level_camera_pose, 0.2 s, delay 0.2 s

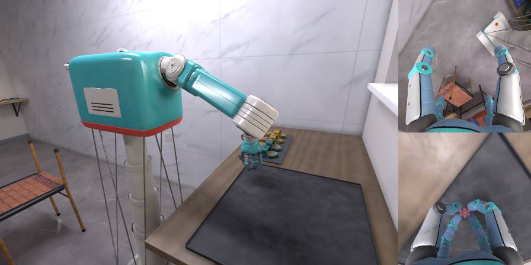R 204 449 809, 1 100 0, 81 -1 -58, 18, tips 0 -15 123, 16 0 123, 0 16 122, -16 0 123. L -465 158 1363, 0 100 0, 87 0 -50, 126, tips 0 73 123, 73 0 123, 0 -73 123, -73 0 123. Base. Camera 509, -2 33 94, 100 5 0
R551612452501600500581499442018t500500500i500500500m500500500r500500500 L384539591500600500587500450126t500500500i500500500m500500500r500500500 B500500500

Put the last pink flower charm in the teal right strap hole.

R567606471501600500576499435003t500504498i495500498m500494497r505500498 L384540591
